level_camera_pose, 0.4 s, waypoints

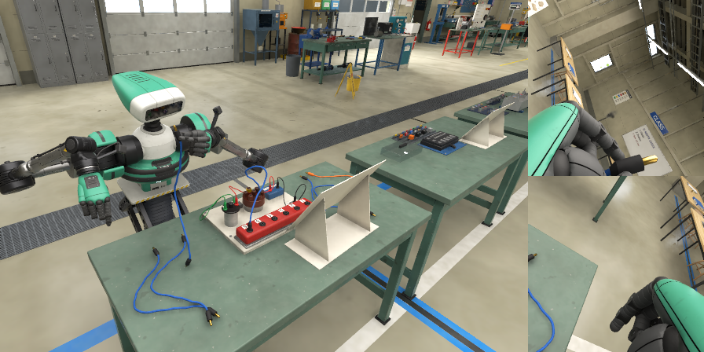R -439 597 797, 1 100 0, 52 -1 -85, 16, tips 15 25 124, 16 68 125, 6 44 74, -10 40 66, -21 39 60. L -238 395 944, -73 -31 -60, -64 0 77, 4, tips 16 -33 124, 16 -59 125, 6 -45 63, -10 -43 56, -22 -42 50. Base. Camera 917, 2 48 88, 100 -4 0
R390649449501600500552499415016t500500500i500500500m500500500r500500500l500500500 L441599486427469440436500577004t500500500i500500500m500500500r500500500l500500500 B500500500

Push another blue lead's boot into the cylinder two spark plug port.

R390649449501600500552499415015 L446617502428467439432516572000t503480493i504519492
